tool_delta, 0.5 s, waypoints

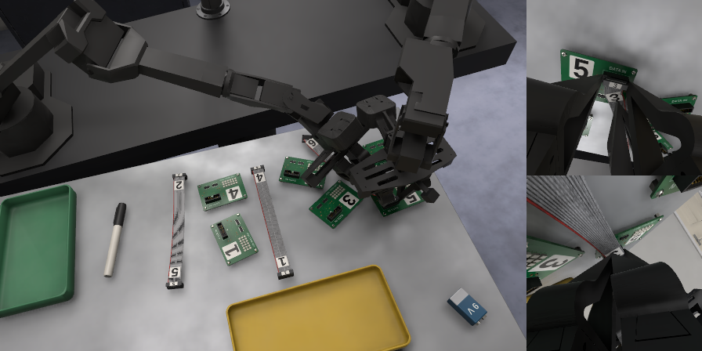R 133 601 367, 67 51 -53, 71 -27 64, 0. L 154 604 350, -2 100 6, -94 0 -35, 27. Camera 630, -8 83 55, 100 9 0

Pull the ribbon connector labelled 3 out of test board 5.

R502502507500500500500 L500500500500500500490
